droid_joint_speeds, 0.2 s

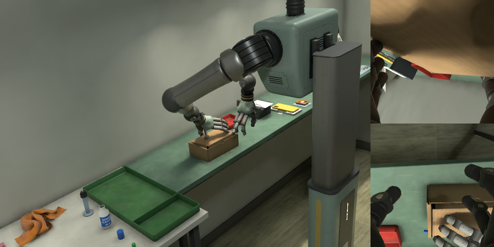R joints 77 28 -108 116 -71 -25 84, 386 -96 978, 6 3 -100, -3 100 3, 126, tips 0 -50 145, 23 47 147, 0 103 128, -23 48 148. L joints 59 26 -94 76 -30 8 -12, 552 -41 936, 9 -70 -71, 81 46 -36, 121, tips 0 70 145, 23 -67 147, 0 -69 146, -23 -68 146. Torso joints 940. Base. Camera -737 1266 1798, 69 -60 -40, -69 -72 -11

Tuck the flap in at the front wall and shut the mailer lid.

[0.10, -0.01, -0.07, 0.24, -0.05, 0.00, 0.25, 0.00, 0.000, 0.000, 0.000, 0.000, 0.000, 0.000, 0.000, 0.000, 0.000, 0.000, 0.000, 0.000, -0.12, 0.09, -0.04, 0.10, 0.31, -0.11, -0.28, 0.04, 0.000, 0.000, 0.000, 0.000, 0.000, 0.000, 0.000, 0.000, 0.000, 0.000, 0.000, 0.000, 0.007, 0.000, 0.000, 0.00]
